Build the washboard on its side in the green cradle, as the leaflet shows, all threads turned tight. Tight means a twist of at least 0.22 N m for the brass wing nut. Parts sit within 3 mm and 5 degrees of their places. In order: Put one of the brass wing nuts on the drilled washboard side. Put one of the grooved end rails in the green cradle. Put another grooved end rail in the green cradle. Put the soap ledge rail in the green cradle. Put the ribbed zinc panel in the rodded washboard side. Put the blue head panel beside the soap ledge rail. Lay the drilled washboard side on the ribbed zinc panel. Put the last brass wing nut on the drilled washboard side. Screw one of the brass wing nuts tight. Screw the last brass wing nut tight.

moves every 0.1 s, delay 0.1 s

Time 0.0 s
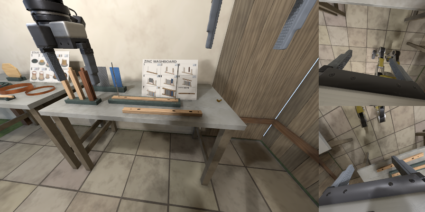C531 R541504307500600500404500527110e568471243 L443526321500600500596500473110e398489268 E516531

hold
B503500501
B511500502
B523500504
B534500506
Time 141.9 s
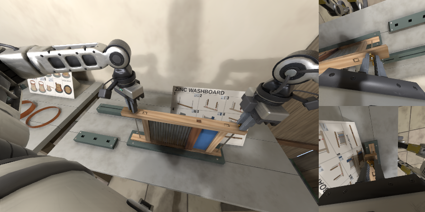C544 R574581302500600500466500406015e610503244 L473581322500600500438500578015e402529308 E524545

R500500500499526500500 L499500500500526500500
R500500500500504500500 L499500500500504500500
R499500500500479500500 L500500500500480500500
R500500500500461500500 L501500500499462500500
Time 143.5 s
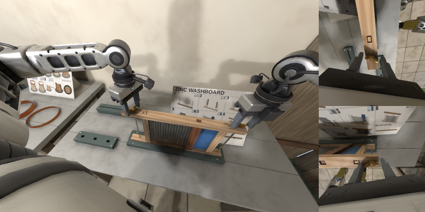C544 R574581302500600500599500513049e614511244 L473581322500600500458500409049e402528308 E524545

R500500500500447500500 L500500500500448500500
R500500500500453500460 L500500500500455500460
R500500500500470501460 L500500500500471500460
R500500500500487501468 L500500500499487500471
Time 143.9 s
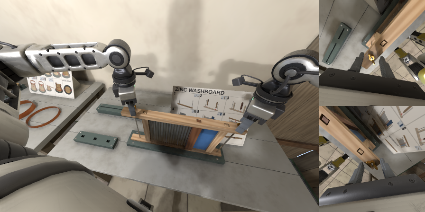C544 R574581302500600500562500579032e614514244 L473581322500600500532500405029e402528308 E524545

R500500500500496500500
hold
hold
L500500500500500500500
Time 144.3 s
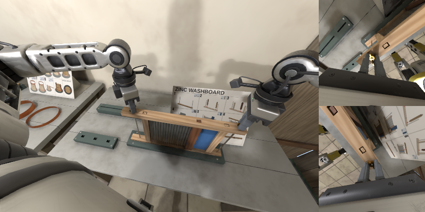C544 R574581303500600500552500586015e615515244 L473581322500600500543500410015e403528308 E524545

R500500500500502500500e499496500 L500500500500502500500
R500500500500514500500 L500500500500513500500
R500500500500527500500 L500500500500527500500
R500500500500540500500 L500500500500540500500
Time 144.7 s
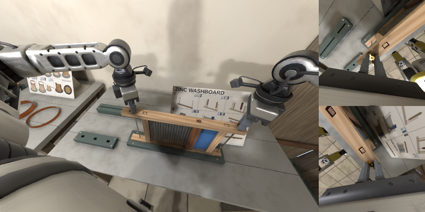C544 R574581303500600500558500581015e614514244 L473581322500600500536500407015e403528308 E524545

R500500500500549500500 L500500500500549500500e498497499
R500500499500553500500e498492499 L500500499500553500500
R500500499500554500500 L500500499500553500500
R500500500499554500500 L500500500500553500500
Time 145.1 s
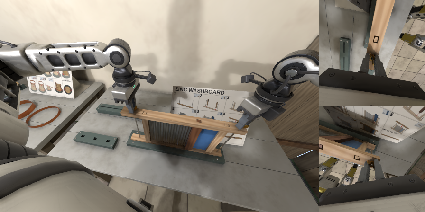C544 R574581303500600500596500527015e614512244 L473581322500600500470500405015e403527308 E524545

R500500500499555500500 L500500500500554500500
R500500500500555499500 L499500500500554500500
R500500500500554499500e496491501 L499500499500554499500
R500500500500554500500 L499500500500553499500
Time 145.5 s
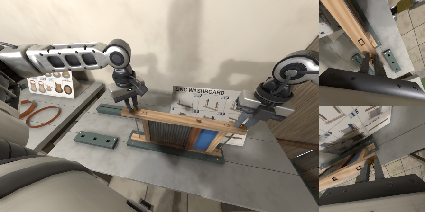C544 R574581303500600500586500449015e613510244 L473581322500600500411500455015e403528308 E524545

R500500500499554500500 L499500500500553500500e499497499
R500500500499554500500 L499500500500554500500
R500500500500554500500 L499500500500554500500
R500500500500554499500 L499500500500553500500
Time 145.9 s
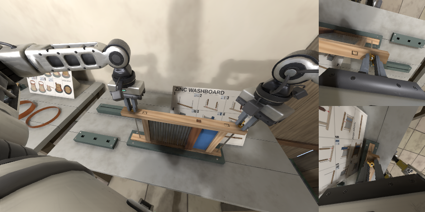C544 R574581303500600500524500403015e612507244 L473581322500600500405500531015e402528308 E524545

R500500500500553499500e494489502 L499500500500552500500
R500500500500546500500 L499500500500545500500
R500500500500535500534 L499500500500535500534
R500500500500518500500 L499500500500518500500
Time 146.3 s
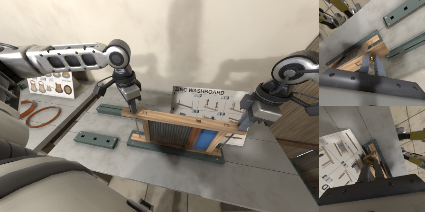C544 R574581303500600500451500413015e610503244 L473581322500600500451500587015e402529308 E524545

R499500500500501500500 L500500500500501500500
R500500500500480500500 L500500500500480500500
R500500500500463500500 L500500500500463500500
R500500500500452500500 L500500500500452500500e501498500
